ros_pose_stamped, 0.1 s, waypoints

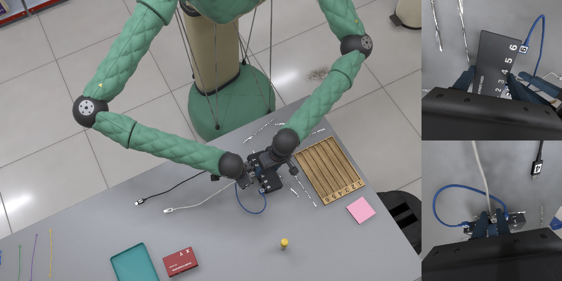R 681 -402 66, 3 30 -95, -99 16 1, 20. L 702 -327 58, -5 -30 -95, -17 -94 30, 70. Camera 1145 -764 1692, -37 19 -91, 57 82 -6
right_pose: {position: {x: 0.6809, y: -0.4023, z: 0.0661}, orientation: {x: -0.640, y: 0.753, z: 0.106, w: 0.113}}
right_gripper: {position: 0.0196}
left_pose: {position: {x: 0.7023, y: -0.3269, z: 0.0580}, orientation: {x: 0.984, y: -0.090, z: -0.011, w: 0.154}}
left_gripper: {position: 0.0695}

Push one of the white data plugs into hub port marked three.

right_pose: {position: {x: 0.6782, y: -0.4050, z: 0.0633}, orientation: {x: -0.633, y: 0.758, z: 0.101, w: 0.116}}
left_pose: {position: {x: 0.7022, y: -0.3267, z: 0.0590}, orientation: {x: 0.984, y: -0.090, z: -0.011, w: 0.154}}
left_gripper: {position: 0.0596}
